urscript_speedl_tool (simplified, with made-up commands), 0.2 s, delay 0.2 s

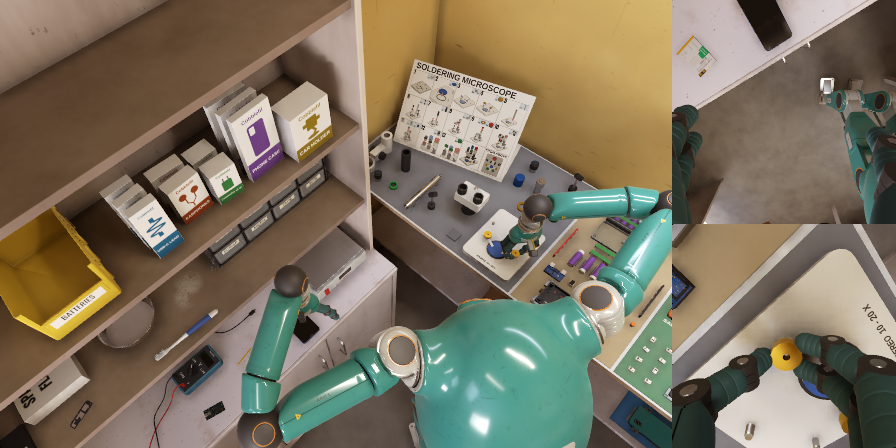R 432 1306 717, -1 100 0, -99 -1 -10, 15, tips 0 -17 145, 12 17 146, -12 14 146. L -178 1146 452, 0 100 0, 98 0 19, 126, tips 0 75 145, 12 -74 147, -12 -74 147. Base. Camera 1350, -8 84 54, 100 9 0

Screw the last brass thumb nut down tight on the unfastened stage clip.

right: speedl(in_tool([-0.002, 0.000, 0.000, 0.00, 0.01, -1.09]), a=5)
right: rq_move(204)
right: set_thumb([0.000, -0.016, 0.001])
right: set_index([0.000, 0.016, 0.001])
right: set_middle([0.000, 0.020, 0.001])
left: speedl(in_tool([0.000, 0.000, 0.000, 0.00, 0.00, 0.00]), a=5)
left: rq_move(0)
left: set_thumb([0.000, 0.000, 0.000])
left: set_index([0.000, 0.000, 0.000])
left: set_middle([0.000, 0.000, 0.000])
set_base([0.000, 0.000, 0.00])
